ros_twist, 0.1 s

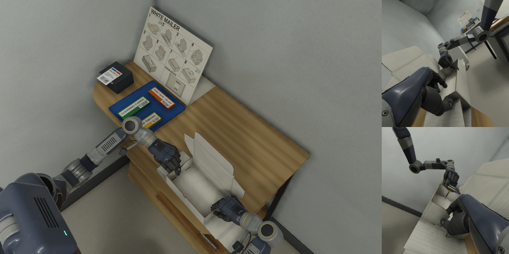R 515 -122 883, -14 48 -87, 9 88 47, 0, tips 16 44 122, 17 56 125, 6 45 63, -10 43 55, -22 42 51. L 501 94 917, 9 -49 -87, -15 86 -49, 18, tips 15 -24 124, 15 -71 126, 7 -44 74, -10 -40 66, -21 -39 59. Base. Camera 138 -393 2019, 41 43 -80, 73 -68 0

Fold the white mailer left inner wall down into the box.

right_twist: {linear: {x: 0.000, y: 0.000, z: 0.000}, angular: {x: 0.00, y: 0.00, z: 0.00}}
right_gripper: {position: 0.000}
right_thumb: {thumb_x: 0.000, thumb_y: 0.000, thumb_z: 0.000}
right_index: {index_x: 0.000, index_y: 0.000, index_z: 0.000}
right_middle: {middle_x: 0.000, middle_y: 0.000, middle_z: 0.000}
right_ring: {ring_x: 0.000, ring_y: 0.000, ring_z: 0.000}
right_little: {little_x: 0.000, little_y: 0.000, little_z: 0.000}
left_twist: {linear: {x: 0.002, y: -0.002, z: -0.014}, angular: {x: 0.66, y: 0.08, z: -0.17}}
left_gripper: {position: 0.019}
left_thumb: {thumb_x: 0.000, thumb_y: 0.000, thumb_z: 0.000}
left_index: {index_x: 0.000, index_y: 0.000, index_z: 0.000}
left_middle: {middle_x: 0.000, middle_y: 0.000, middle_z: 0.000}
left_ring: {ring_x: 0.000, ring_y: 0.000, ring_z: 0.000}
left_little: {little_x: 0.000, little_y: 0.000, little_z: 0.000}
cmd_vel: {linear: {x: 0.000, y: 0.000}, angular: {z: 0.00}}
